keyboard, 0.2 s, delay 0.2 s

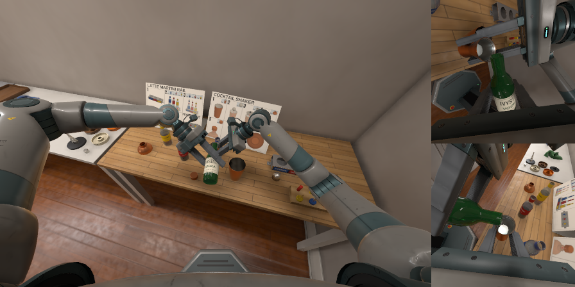R -9 557 426, -65 76 0, 0 0 100, 32. L 4 505 322, 67 62 -40, 64 -76 -11, 53. Base. Head 0 49. Camera 1569, 0 76 66, 100 0 0

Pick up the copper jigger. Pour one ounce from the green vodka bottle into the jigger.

R> x15 L> f3 i3 l1 x12
